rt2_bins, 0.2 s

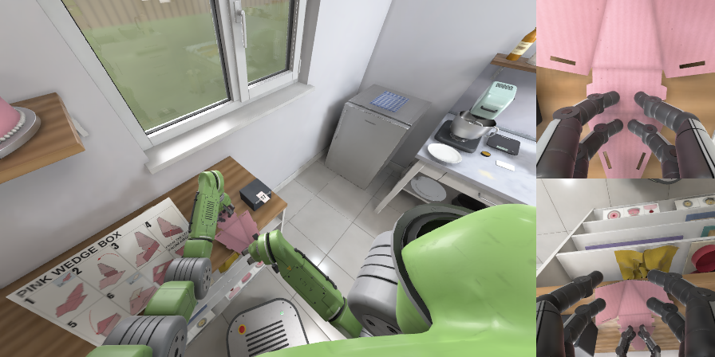R 350 -56 926, 35 13 -93, -35 94 0, 50, tips 18 -33 147, 18 33 147, -18 33 146, -18 -33 147. L 556 47 893, 1 0 -100, -46 89 -1, 16, tips 18 17 149, 18 -15 148, -18 -10 147, -18 11 147. Base. Camera 105 -25 1651, 61 -20 -77, -31 -95 0

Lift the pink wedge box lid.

0 151 138 140 121 148 142 155 128 128 128 128 128 128 128 128 128 128 128 128 134 132 151 132 123 128 242 128 125 126 128 130 128 128 128 128 128 128 128 128 128 128
